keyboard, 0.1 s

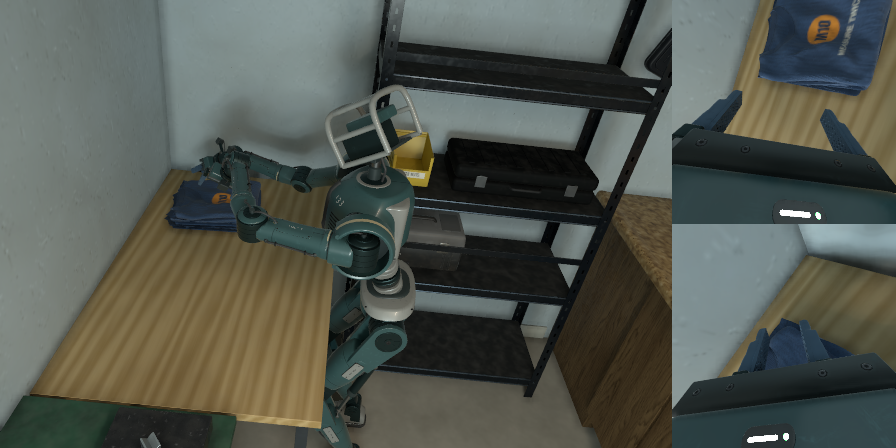R -459 1112 1987, -74 57 34, 60 33 73, 42. L -319 982 1636, -43 78 46, 89 44 9, 108. Base. Camera 2025, 5 55 83, 100 -9 0

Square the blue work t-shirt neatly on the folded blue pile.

R> d1 f4 w1 i2 q2 l2 x3
